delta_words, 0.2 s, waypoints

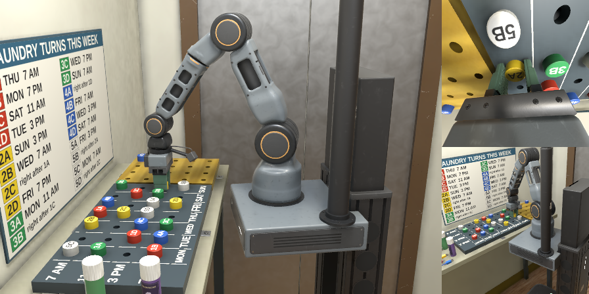R -186 502 1260, 0 100 0, -9 0 -100, 32. Base. Camera 540, 0 29 96, 100 2 0

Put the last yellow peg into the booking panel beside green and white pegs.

R down 1 tipaway 0 open 13 B500500500
